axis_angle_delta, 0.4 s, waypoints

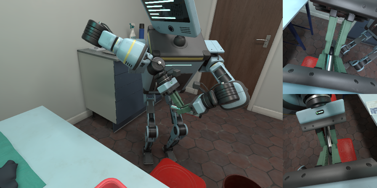R 479 -80 871, 45 50 -74, 74 -67 0, 12. L 485 -73 843, -51 -57 -64, -75 67 0, 23. Camera 1066 -348 1222, -89 13 -44, 13 99 3

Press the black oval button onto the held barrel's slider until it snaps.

right position: 0.1 0.0 0.6; rotation: -0.83 0.47 -0.30 0.2; gripper: 0.0
left position: 0.0 0.0 0.1; rotation: 0.69 0.43 0.58 0.2; gripper: 0.0
